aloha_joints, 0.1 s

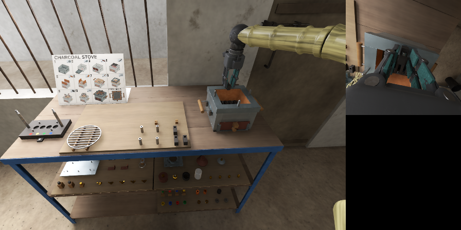R joints 120 45 53 76 -67 -82 28, 870 -424 194, 0 0 -100, -9 -100 0, 29. Torso joints 580. Base. Head -9 39. Camera 135 -14 619, 76 -12 -64, -15 -99 0
[2.097, 0.793, 0.923, 1.333, -1.163, -1.423, 0.484, 0.26, 0.580, 0.000, 0.000, 0.000, -0.151, 0.689]

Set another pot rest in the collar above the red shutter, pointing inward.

[2.136, 0.785, 0.919, 1.328, -1.142, -1.456, 0.482, 0.26, 0.580, 0.000, 0.000, 0.000, -0.148, 0.689]
